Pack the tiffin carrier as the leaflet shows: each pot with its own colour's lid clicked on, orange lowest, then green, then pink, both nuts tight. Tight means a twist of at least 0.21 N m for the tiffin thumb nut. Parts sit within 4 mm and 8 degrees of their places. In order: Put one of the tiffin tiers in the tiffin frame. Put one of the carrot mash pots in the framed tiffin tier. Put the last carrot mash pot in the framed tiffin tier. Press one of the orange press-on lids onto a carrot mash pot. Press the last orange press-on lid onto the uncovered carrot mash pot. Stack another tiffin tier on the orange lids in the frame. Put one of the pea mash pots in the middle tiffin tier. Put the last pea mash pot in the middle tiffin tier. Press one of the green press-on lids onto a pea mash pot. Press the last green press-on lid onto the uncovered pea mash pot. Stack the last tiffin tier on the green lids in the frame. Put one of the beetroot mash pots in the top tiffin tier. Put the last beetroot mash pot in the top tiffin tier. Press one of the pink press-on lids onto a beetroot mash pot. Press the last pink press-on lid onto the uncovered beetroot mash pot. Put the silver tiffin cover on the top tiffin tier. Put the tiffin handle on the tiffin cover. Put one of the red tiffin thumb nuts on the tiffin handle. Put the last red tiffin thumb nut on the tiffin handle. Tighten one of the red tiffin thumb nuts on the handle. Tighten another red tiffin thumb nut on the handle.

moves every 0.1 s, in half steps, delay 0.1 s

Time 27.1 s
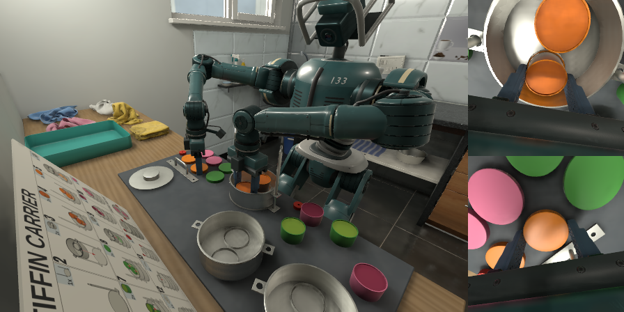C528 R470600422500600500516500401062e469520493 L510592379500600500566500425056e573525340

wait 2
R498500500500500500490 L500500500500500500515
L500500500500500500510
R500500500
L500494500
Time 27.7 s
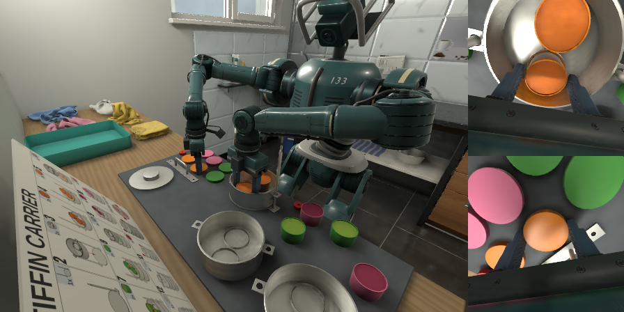C528 R470600422500600500516500401062e469520493 L510592379500600500566500425066e573525340

L500468500
L500438500500496500460
L500422500500482500460
L500420500500468500465
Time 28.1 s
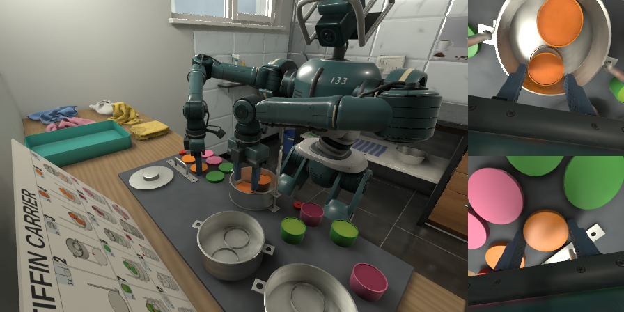C528 R470600422500600500516500401062e469520493 L510581379499600500570501429048e574519340

L500420500500462500500
L500418500500460500500
L500420498500460500500
R500496500 L500422498500460498500
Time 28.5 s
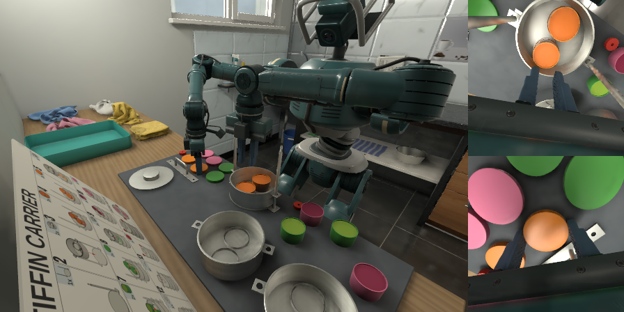C528 R470600422500600500516500401062e469520493 L510564379499600500588501452022e576511342

R506472500500496500500 L502428496500460498500e508456512
R516444501500490500500 L506436490500460500500
R548438504500484500500e508466510 L511444484500460500500
R580450505500480500500 L515454477500460500500
